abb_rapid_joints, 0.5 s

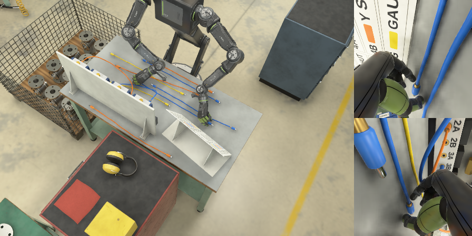R joints 65 -2 -108 77 25 -109 70, 468 -54 812, 1 -75 -67, 100 1 1, 17, tips 14 25 124, 15 69 125, 6 43 74, -10 40 66, -21 39 60. L joints 74 67 -118 93 5 -58 62, 476 542 812, 2 74 -67, -100 3 0, 17, tips 15 -25 124, 15 -70 126, 7 -43 74, -10 -40 66, -22 -39 60. Torso joints 446. Base. Camera 1391 815 2550, -42 -23 -88, -54 84 3
T_ROB_R: MoveAbsJ [64.9,-1.6,-107.7,76.9,24.6,-109.0,69.7], vmax, fine, tool0;
T_ROB_R: g_MoveTo 16.7;
T_ROB_R: Set_thumb [14.3,24.6,124.0];
T_ROB_R: Set_index [14.8,69.2,125.3];
T_ROB_R: Set_middle [6.5,43.3,73.9];
T_ROB_R: Set_ring [-9.5,40.3,65.7];
T_ROB_R: Set_little [-21.3,38.9,59.5];
T_ROB_L: MoveAbsJ [73.9,66.8,-118.4,92.6,5.3,-58.4,61.7], vmax, fine, tool0;
T_ROB_L: g_MoveTo 16.7;
T_ROB_L: Set_thumb [14.6,-24.7,124.2];
T_ROB_L: Set_index [15.0,-69.7,125.6];
T_ROB_L: Set_middle [6.6,-43.1,73.6];
T_ROB_L: Set_ring [-9.8,-40.1,66.0];
T_ROB_L: Set_little [-21.6,-39.3,59.8];
Set_torso [445.7];
Set_base [0.0,0.0,0.0];

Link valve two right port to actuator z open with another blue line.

T_ROB_R: MoveAbsJ [64.8,-1.6,-107.8,76.8,24.6,-109.0,69.8], vmax, fine, tool0;
T_ROB_R: g_MoveTo 6.9;
T_ROB_R: Set_thumb [15.0,31.0,124.0];
T_ROB_R: Set_index [15.7,60.8,125.6];
T_ROB_R: Set_middle [6.4,43.5,74.2];
T_ROB_R: Set_ring [-9.6,40.2,65.2];
T_ROB_R: Set_little [-21.2,38.9,58.9];
T_ROB_L: MoveAbsJ [73.9,66.7,-118.4,92.5,5.4,-58.3,61.7], vmax, fine, tool0;
T_ROB_L: g_MoveTo 4.6;
T_ROB_L: Set_thumb [15.4,-32.5,124.3];
T_ROB_L: Set_index [15.8,-58.8,125.8];
T_ROB_L: Set_middle [5.7,-43.2,73.0];
T_ROB_L: Set_ring [-9.8,-40.1,66.1];
T_ROB_L: Set_little [-21.5,-39.3,59.9];
